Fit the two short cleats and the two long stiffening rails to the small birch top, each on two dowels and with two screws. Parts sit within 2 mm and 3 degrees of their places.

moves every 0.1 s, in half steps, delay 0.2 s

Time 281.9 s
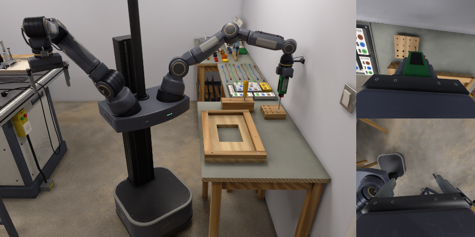C530 R378608498500600500417500445110e361567571 L644658602500600500499500400042e573588633

L498508500
L498506502
hold
hold
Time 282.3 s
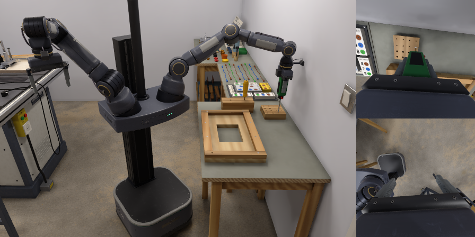C530 R378608498500600500417500445110e361567572 L644660602500600500499500400042e573588633

hold
L496496501
L496484501
L498468500
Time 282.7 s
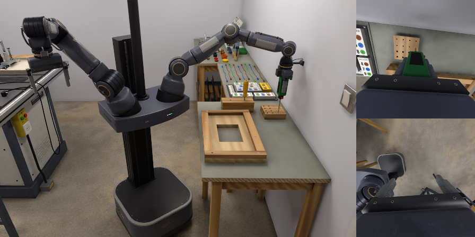C530 R378608498500600500417500445110e361567572 L644660602501600500499500400042e573588633

L498454502e498494500
L498448502
L494448499
L475460479
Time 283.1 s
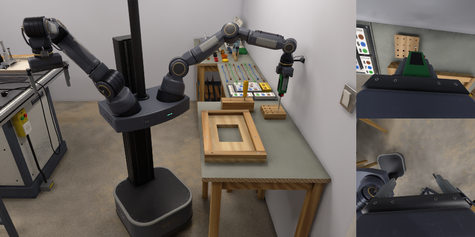C530 R378608498500600500417500445110e361567571 L644655602500600500499500400042e572587633

L452474460
L432484442
L421490432
L416494426
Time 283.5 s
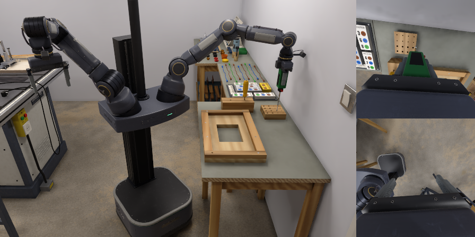C530 R378607498500600500417500445110e361567571 L640648599500600500499500400042e569582633

L416496428e477472493
L418496430
L418496430
L416496428
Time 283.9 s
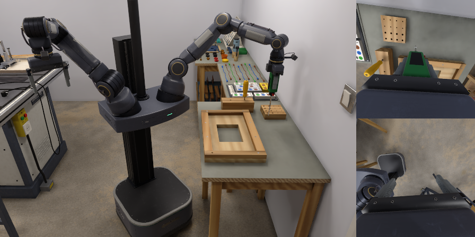C530 R378608498500600500417500445110e361567571 L621647581501600500499500400042e562574631

L416496426
L418496428
L416496428e497496474
L418496430
